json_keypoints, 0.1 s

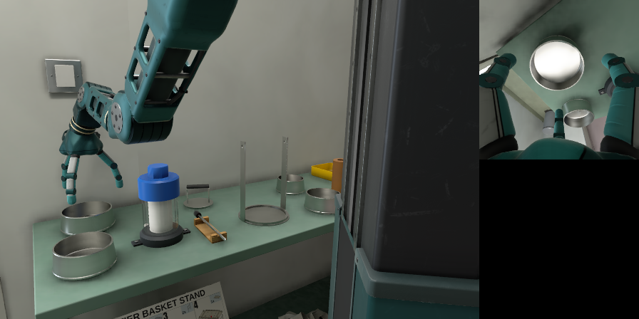R 525 -363 107, 0 0 -100, -95 32 0, 147, tips 0 -82 152, 71 41 152, -71 41 152. Base. Camera 5 376 363, 15 -96 -22, -99 -16 0
{"arm": {"points": [525.3, -362.8, 227.4, 603.7, -390.2, 107.1, 445.8, -336.1, 107.6], "thumb": [0.0, -81.8, 152.4], "index": [70.7, 40.8, 152.2], "middle": [-70.8, 40.9, 152.2]}, "base": [0.0, 0.0, 0.000]}

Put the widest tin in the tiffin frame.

{"arm": {"points": [530.7, -363.9, 200.2, 609.5, -390.5, 80.1, 451.8, -336.4, 80.3], "thumb": [0.0, -81.7, 152.4], "index": [70.9, 41.2, 152.1], "middle": [-70.9, 41.2, 152.1]}, "base": [-0.3, 0.0, 0.000]}
